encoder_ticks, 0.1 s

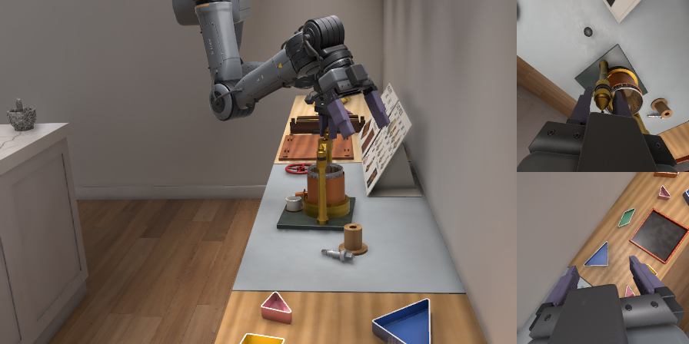R joints 4 7 39 116 14 -90 -9, 407 -597 476, 39 -38 -84, -70 -72 0, 94. L joints -17 6 -16 110 24 -94 30, 317 197 257, -2 -1 -100, 60 -80 -1, 40. Torso joints 729. Base. Camera 356 -1764 758, -14 94 -30, 99 13 -5
2094,2128,2494,3362,2211,1020,1945,94,1858,2117,1863,3304,2323,980,2391,40,729,0,0,2048

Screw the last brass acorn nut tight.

2094,2128,2494,3362,2211,1020,1945,94,1875,2135,1824,3295,2447,974,2603,40,729,0,0,2048
